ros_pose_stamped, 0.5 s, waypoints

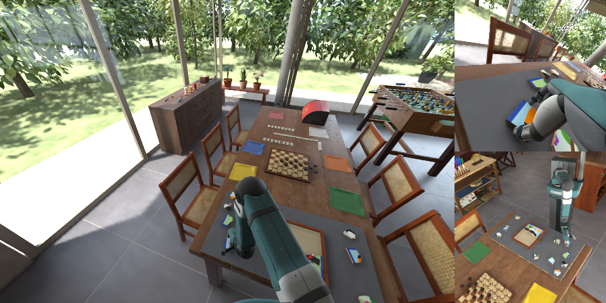R 451 220 788, -1 22 -98, 98 18 3, 34, tips 17 13 125, 15 79 126, 6 44 67. Base. Camera 26 183 1744, 79 9 -61, 11 -99 0
pose: {position: {x: 0.4511, y: 0.2199, z: 0.7876}, orientation: {x: -0.635, y: -0.764, z: -0.081, w: 0.076}}
gripper: {position: 0.0337}
thumb: {thumb_x: 0.0167, thumb_y: 0.0127, thumb_z: 0.1245}
index: {index_x: 0.0149, index_y: 0.0792, index_z: 0.1256}
middle: {middle_x: 0.0064, middle_y: 0.0437, middle_z: 0.0667}
base: {forward: 0.0000, left: 0.0000, turn_left: 0.000}

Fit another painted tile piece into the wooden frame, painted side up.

pose: {position: {x: 0.4492, y: 0.2222, z: 0.7872}, orientation: {x: -0.359, y: -0.924, z: 0.035, w: -0.123}}
gripper: {position: 0.0189}
thumb: {thumb_x: 0.0154, thumb_y: 0.0247, thumb_z: 0.1234}
index: {index_x: 0.0160, index_y: 0.0681, index_z: 0.1245}
middle: {middle_x: 0.0064, middle_y: 0.0447, middle_z: 0.0631}
